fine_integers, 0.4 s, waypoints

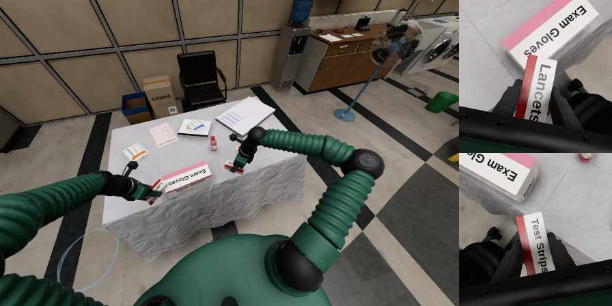R 495 -197 195, 21 23 -95, 74 -67 0, 40. L 495 194 195, 24 -27 -93, -75 -67 0, 45. Base. Camera 104 -26 848, 58 -21 -79, -34 -94 0
49510,-19687,19500,-27241,-12096,-4312,4017,49493,19360,19509,26948,-12056,5014,4500,0,0,0

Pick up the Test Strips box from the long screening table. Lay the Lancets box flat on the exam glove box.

49451,-19659,19521,-26008,-14336,-3966,3087,51859,16115,19379,26064,-13700,4682,3663,2,-30,-1
